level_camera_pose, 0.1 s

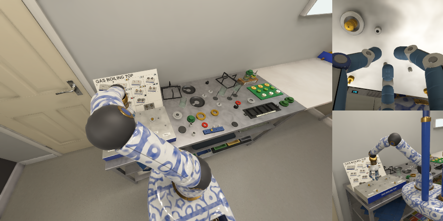R -232 597 399, -1 100 0, 100 1 1, 22, tips 0 -19 146, 17 9 146, -16 10 146. Base. Camera 1595, 0 77 64, 100 0 0
R442649350499600500600501501022t500500500i500500500m500500500 B500500500

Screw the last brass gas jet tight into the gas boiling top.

R449649350500600500599500516022i499500500
